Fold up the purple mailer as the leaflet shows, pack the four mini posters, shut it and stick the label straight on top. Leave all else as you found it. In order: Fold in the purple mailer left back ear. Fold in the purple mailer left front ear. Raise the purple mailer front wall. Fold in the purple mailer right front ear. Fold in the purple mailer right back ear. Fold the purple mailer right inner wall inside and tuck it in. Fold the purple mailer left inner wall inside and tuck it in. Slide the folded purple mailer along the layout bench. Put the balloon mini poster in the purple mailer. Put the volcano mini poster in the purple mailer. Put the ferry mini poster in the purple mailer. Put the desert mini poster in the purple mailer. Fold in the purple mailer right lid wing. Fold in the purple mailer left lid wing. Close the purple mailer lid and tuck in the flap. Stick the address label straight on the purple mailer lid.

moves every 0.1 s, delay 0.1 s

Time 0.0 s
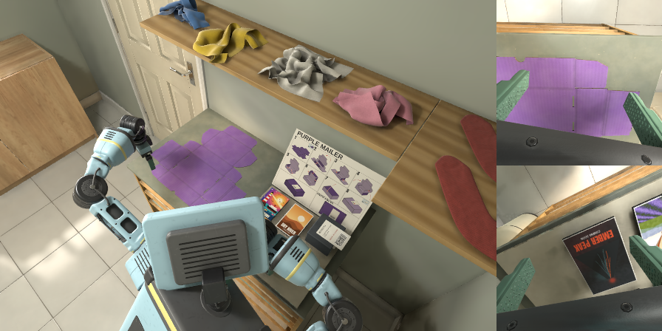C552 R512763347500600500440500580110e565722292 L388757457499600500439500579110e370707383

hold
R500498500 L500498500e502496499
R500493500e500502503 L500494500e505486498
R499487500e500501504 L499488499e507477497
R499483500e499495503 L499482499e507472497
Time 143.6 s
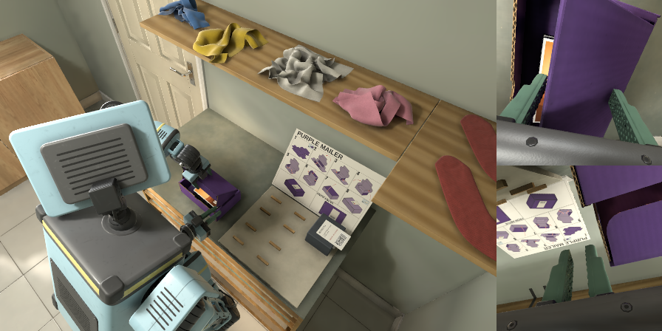C552 R472763398572508569431493572016e479790307 L452770438514598517564478573072e376692457

L494511494492500506500
R501501501 L492512492493500506528
L493509493495500505500
L494509494495500504500e499508502
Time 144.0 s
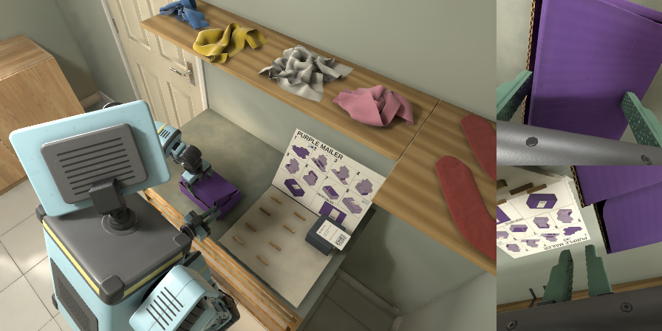C552 R472763399572507569431493572016e479790307 L450772435508599510565488575104e377693457

L495509495493500505500
L496509496493501506500
L497509497495501505500
L497510498496500503500
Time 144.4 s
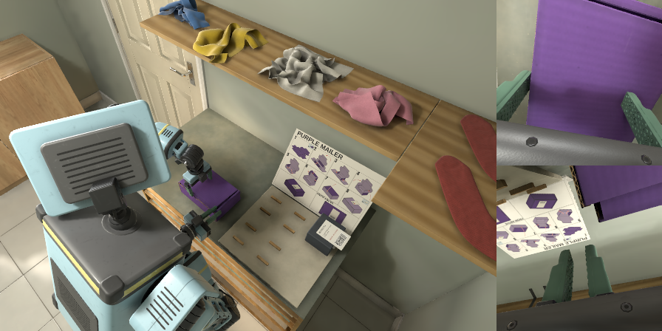C552 R472763399572508569431493572016e479790307 L449775434502600503566496575104e378696457

L498510498
L498511499498500502500
hold
L498510499499500501491
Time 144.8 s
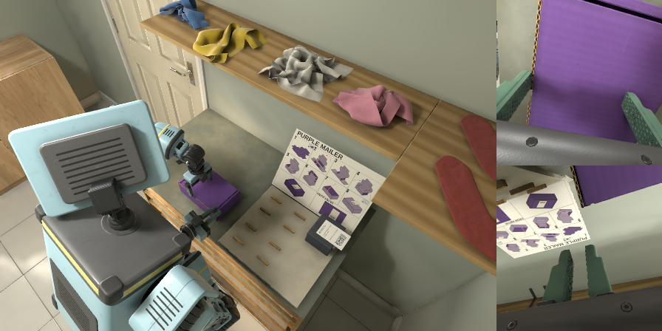C552 R472763398572507569431493572016e479790307 L449776434501600501566499575104e379696457

L498506499
L498500500499500500479
L498492502
L498483505500500500475
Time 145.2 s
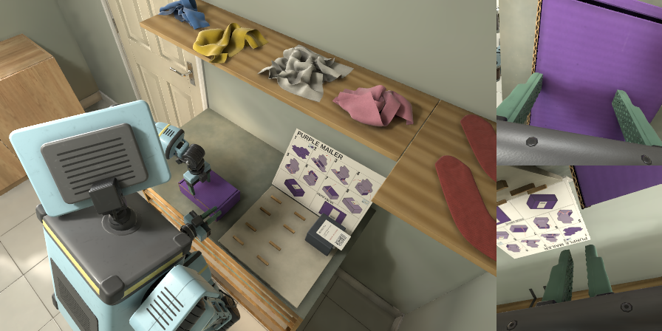C552 R472763399572508569431493572016e479790307 L448775434500600500566500575078e378696457

L496479511e490491500
L495480517500500500472e487495501
L495482519e487496501
L494482521500500500473
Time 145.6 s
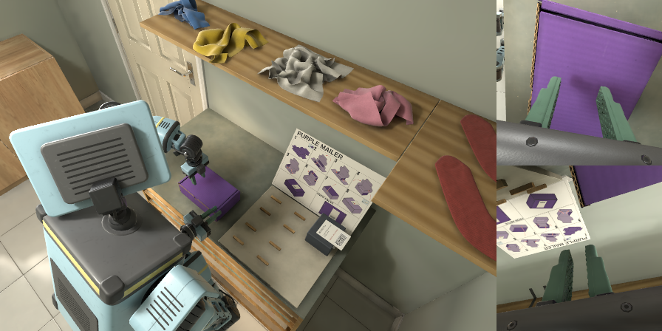C552 R472763399572507569431493572016e479790307 L446767439500600500566500575036e374693457

L494483519
L495483519500500500485
L495486516
L496489513500500500495
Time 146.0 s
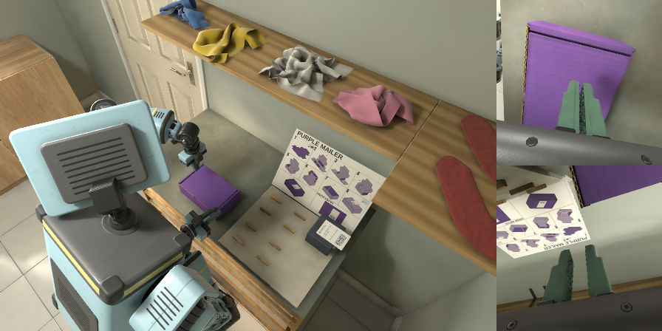C552 R472763399572507569431493572016e479790307 L444759448500600500566500575003e369690457

L498493508
L499496504
hold
L500500501
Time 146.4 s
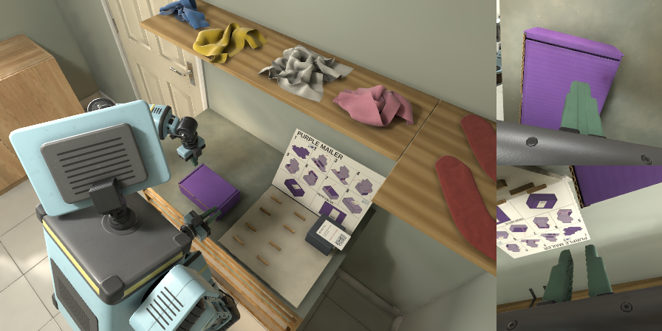C552 R472763399572507569431493572016e479790307 L443756451500600500566500575000e367689457

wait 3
B500497500
B500492500
B500486500
B500481500
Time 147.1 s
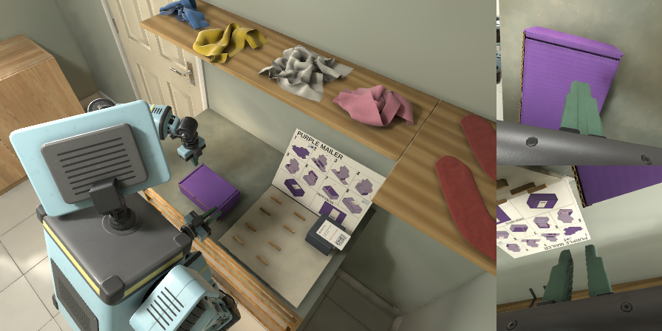C552 R473763398572508569431493572016e480790306 L444756451500600500566500575000e368689456

B500476500
B499472500
B499469500
B500467500
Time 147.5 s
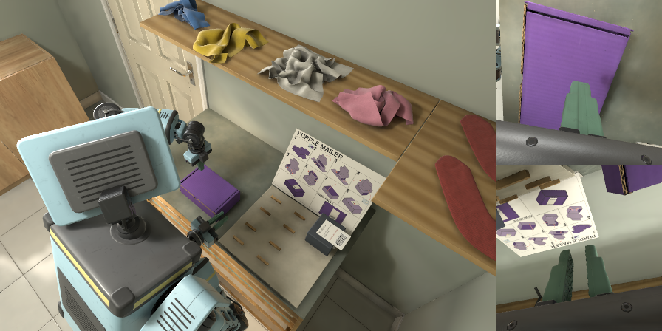C552 R481763391572508569431493572016e488790300 L452756444500600500566500575000e375689449

B500466500
B500465500
B499466501
B499467501
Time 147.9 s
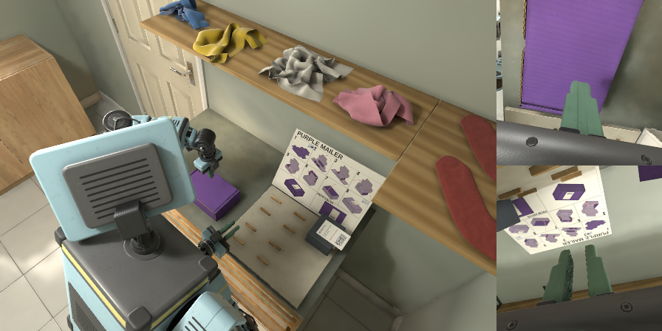C552 R492763381572508569431493572016e499790290 L463756434500600500566500575000e387689439

B500469500
B500473500
B500477500
B500481500
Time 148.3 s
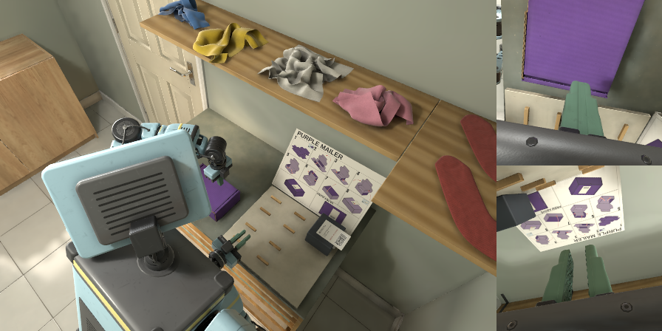C552 R502763372571508570431493572016e510790281 L473756424500600500566500575000e397689430

B500486500
B500492500
hold
hold
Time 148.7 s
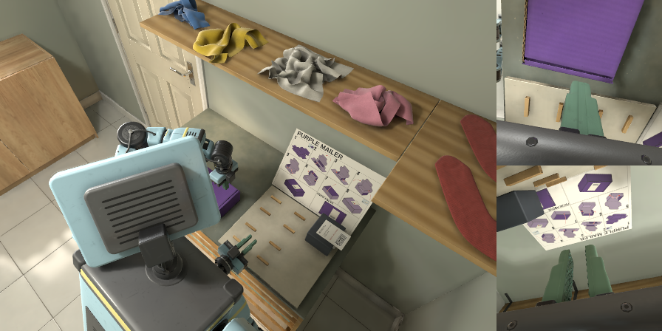C552 R507763367571508570431493572016e515790276 L478756420500600500566500575000e402689426

hold
hold
hold
R505500501500499501500 L496500503
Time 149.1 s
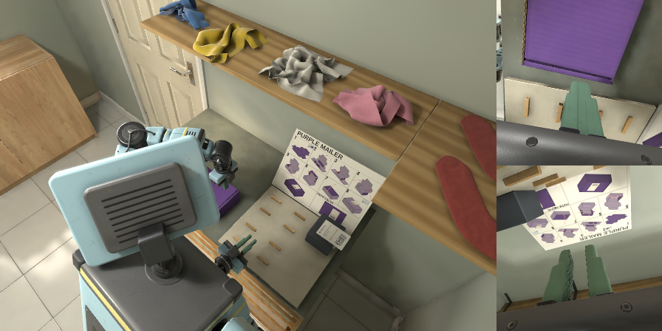C552 R507763368571508570431493572016e514790277 L478756420500600500566500575000e402689426

R510499502500499502500 L491500506
R518498503500498504500 L483500511
R527498504499497506503 L476500516
R537498505499496508500e530490490 L469500522e468506500
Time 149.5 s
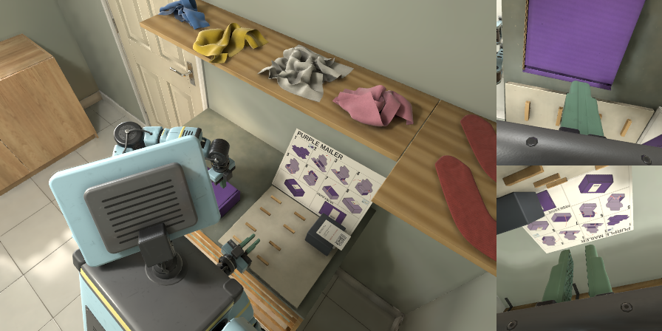C552 R512763368570510571430491571016e518789275 L474756423500600500566500575000e397689426

R544498507499495509504e536487488 L464500525e464509499
R549497507499494510500e538484486 L461500527e462508497
R549497507499494511500e537482485 L461500527e464508495
R549496507499494511500e536479485 L461500526e466508493
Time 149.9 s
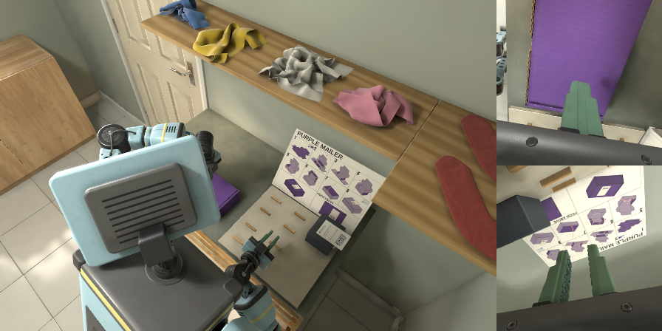C552 R530762371563520575427482566021e532784270 L459756434500600500566500575000e382692425

R548498507499494510504e533477484 L464500524e471507493
R549498505499494511500e533474482 L470500521e477506494
R548498501499494511500e531472480 L478500515e484505495
R547499496498494512500e529470476 L485500510
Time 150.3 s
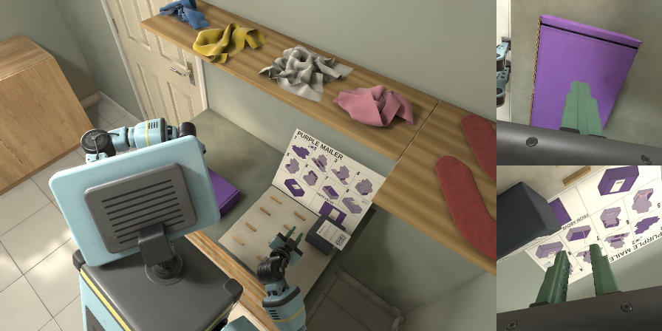C552 R552760374551530580425470559025e547773263 L443756444501600499566500575000e369695422

R543501492498493514504e527468473 L492500505
R536501489498491517500e527462470 L496500502
R529502487498489519500e525458470 L499500501
R524501485498490519500e519460473
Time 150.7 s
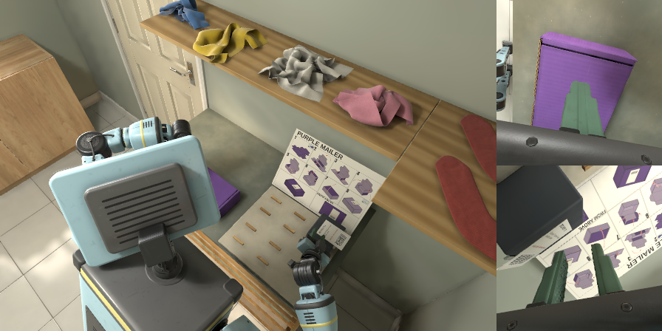C552 R571760371534542584427456552029e560759252 L438756447500600500566500575000e365697421

R520502485498491517500e513467478
R518502485499492516503e509472483
R518503484498492516500e505481487
R518502483498492516500e501493493
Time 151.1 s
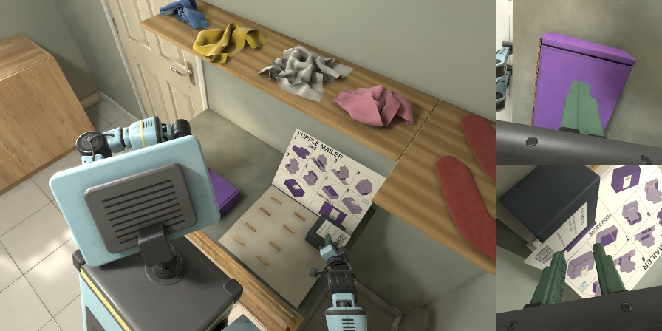C552 R581760365511549586434438543032e566744242 L439756447500600500566500575000e366696421

R518502482499491516500e498503498
R520503480499490518500e499506503
R522503478498489520500
R519502481499490518503
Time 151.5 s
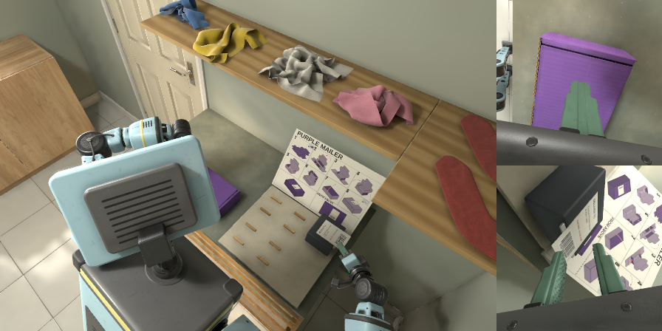C552 R590761356487551585447424537032e566743240 L439756447500600500566500575000e366696421

R515500485499492514500
R509501490499495510500
R505500494500497506500
hold
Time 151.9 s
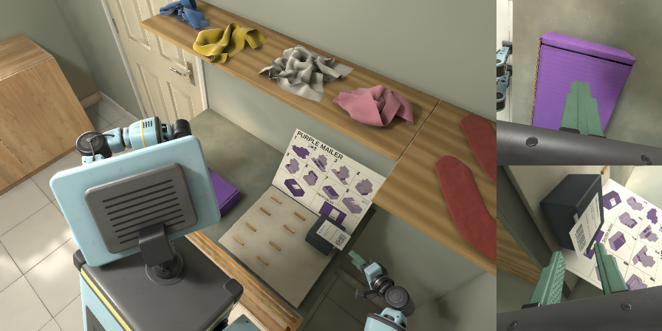C552 R597762349465547581461414532035e567744246 L439756447500600500566500575000e366697421

R501500499
hold
hold
R501503503501500502500
R501506506504500505497
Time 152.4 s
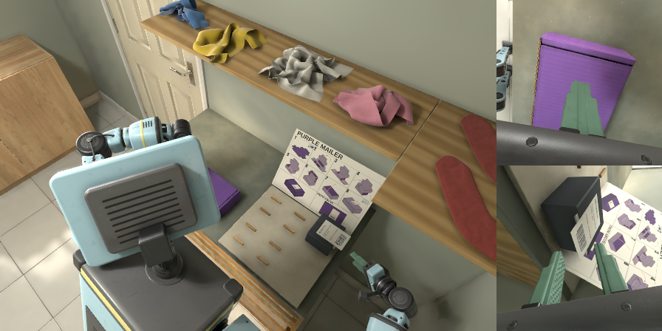C552 R598762349463546581462413532035e567745246 L439756447500600500566500575000e366697421

R502509510507501508500
R503511513509501511500
R502512516511501513500
R502513518512501514500
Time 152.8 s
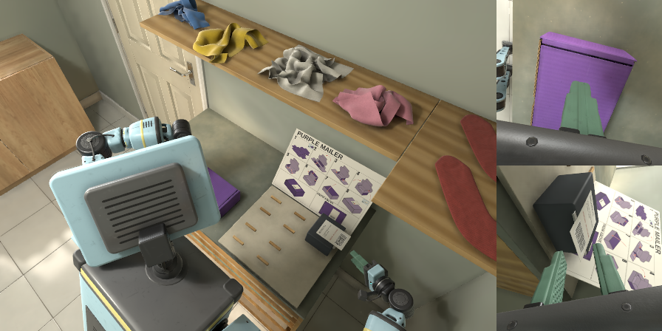C552 R599766352459533585473407524032e566750252 L439756447500600500566500575000e366697421

R500511517510501511500
R498507517506501507497
R495505517503500503497
R493504517501500501500
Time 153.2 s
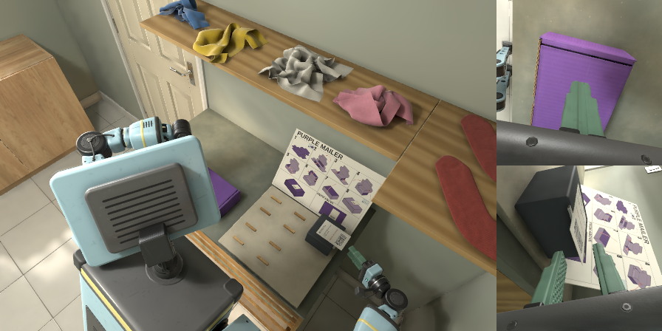C552 R599770360456514589489401510031e563756263 L439756447500600500566500575000e366697421

R493503516
R493502513500500500471
R496501507
hold
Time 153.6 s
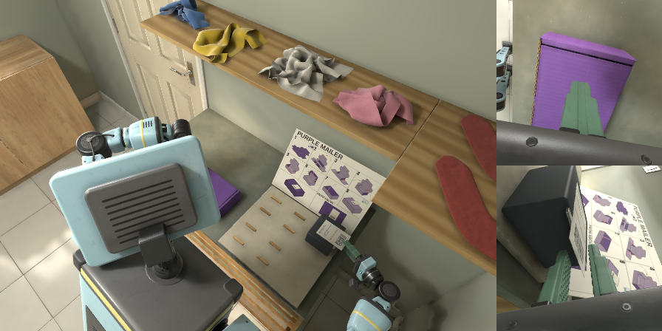C552 R596772367456512589490401509015e561758268 L439756447500600500566500575000e366697421

hold
hold
hold
hold
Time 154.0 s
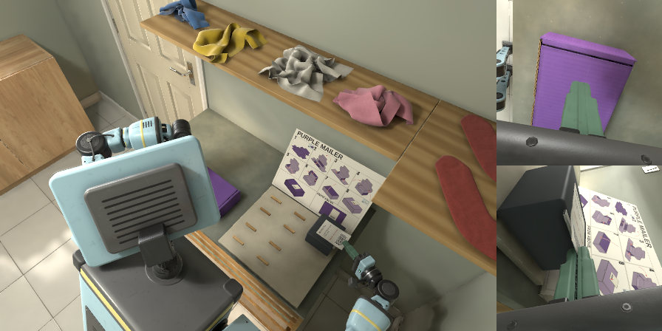C552 R595771367456512589490401508000e561758268 L439756447500600500566500575000e366697421

hold
R501501500
R501495500
R502486499
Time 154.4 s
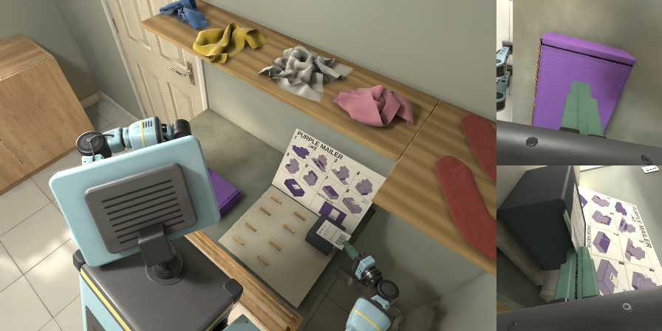C552 R595771367456512589490401508000e561758269 L439756447500600500566500575000e366697421

R503477498e506490491
R503474497
R502476498
R501481499
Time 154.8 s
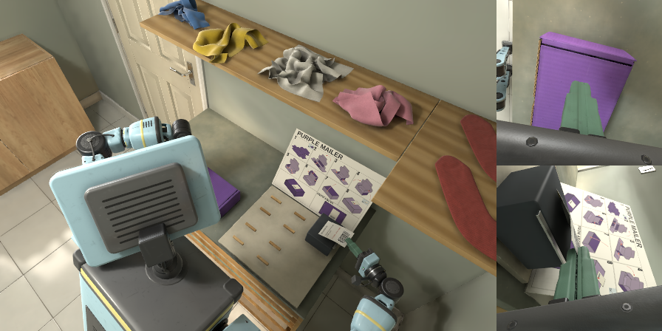C552 R596762367456512589490401509000e564755266 L439756447500600500566500575000e366696421

R501489499
hold
R500500500
hold
